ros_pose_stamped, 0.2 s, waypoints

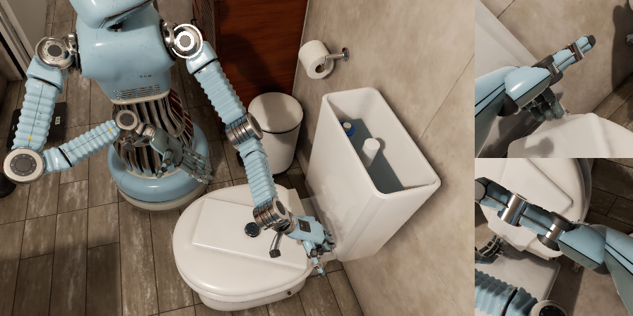R 420 165 217, 38 85 38, 15 34 -93, 108, tips 123 35 39, 30 204 87, 4 217 92, -19 206 87, -43 176 76. L 721 428 54, -3 -16 -99, -17 -97 16, 6, tips 112 -93 55, 25 -110 127, 7 -119 127, -11 -125 123, -30 -152 106. Camera 1095 115 1083, -59 14 -80, 23 97 1
right_pose: {position: {x: 0.4203, y: 0.1646, z: 0.2165}, orientation: {x: -0.547, y: 0.116, z: -0.173, w: 0.811}}
right_gripper: {position: 0.1080}
right_thumb: {thumb_x: 0.1233, thumb_y: 0.0345, thumb_z: 0.0392}
right_index: {index_x: 0.0295, index_y: 0.2041, index_z: 0.0867}
right_middle: {middle_x: 0.0045, middle_y: 0.2174, middle_z: 0.0917}
right_ring: {ring_x: -0.0193, ring_y: 0.2062, ring_z: 0.0874}
right_little: {little_x: -0.0426, little_y: 0.1763, little_z: 0.0760}
left_pose: {position: {x: 0.7209, y: 0.4279, z: 0.0542}, orientation: {x: 0.993, y: -0.086, z: -0.008, w: 0.081}}
left_gripper: {position: 0.0056}
left_thumb: {thumb_x: 0.1124, thumb_y: -0.0925, thumb_z: 0.0551}
left_index: {index_x: 0.0249, index_y: -0.1099, index_z: 0.1271}
left_middle: {middle_x: 0.0070, middle_y: -0.1193, middle_z: 0.1266}
left_ring: {ring_x: -0.0113, ring_y: -0.1247, ring_z: 0.1228}
left_little: {little_x: -0.0300, little_y: -0.1519, little_z: 0.1063}

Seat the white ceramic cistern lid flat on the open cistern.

right_pose: {position: {x: 0.4202, y: 0.1646, z: 0.2164}, orientation: {x: -0.547, y: 0.116, z: -0.173, w: 0.811}}
right_thumb: {thumb_x: 0.1233, thumb_y: 0.0340, thumb_z: 0.0391}
right_middle: {middle_x: 0.0045, middle_y: 0.2175, middle_z: 0.0916}
right_ring: {ring_x: -0.0192, ring_y: 0.2063, ring_z: 0.0873}
right_little: {little_x: -0.0425, little_y: 0.1763, little_z: 0.0760}
left_pose: {position: {x: 0.7234, y: 0.4327, z: 0.0456}, orientation: {x: 0.993, y: -0.086, z: -0.006, w: 0.080}}
left_gripper: {position: 0.0054}
left_thumb: {thumb_x: 0.1124, thumb_y: -0.0925, thumb_z: 0.0552}
left_index: {index_x: 0.0249, index_y: -0.1100, index_z: 0.1270}
left_middle: {middle_x: 0.0063, middle_y: -0.1184, middle_z: 0.1262}
left_ring: {ring_x: -0.0112, ring_y: -0.1254, ring_z: 0.1231}
left_little: {little_x: -0.0280, little_y: -0.1541, little_z: 0.1042}
